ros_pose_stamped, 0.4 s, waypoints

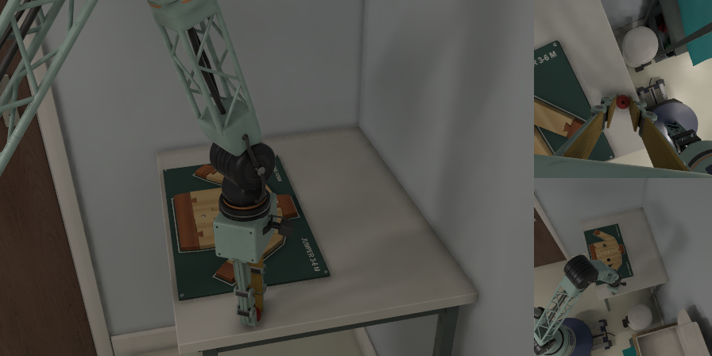R 567 259 28, 0 0 -100, -50 -87 0, 32. Base. Camera 441 -657 903, 15 83 -53, 98 -20 -3
pose: {position: {x: 0.5668, y: 0.2587, z: 0.0284}, orientation: {x: 0.966, y: -0.260, z: 0.001, w: 0.000}}
gripper: {position: 0.0321}
base: {forward: 0.0000, left: 0.0000, turn_left: 0.000}

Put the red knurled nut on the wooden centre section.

pose: {position: {x: 0.5668, y: 0.2587, z: 0.0364}, orientation: {x: 0.966, y: -0.260, z: 0.001, w: 0.000}}
gripper: {position: 0.0198}
base: {forward: 0.0001, left: 0.0000, turn_left: 0.000}
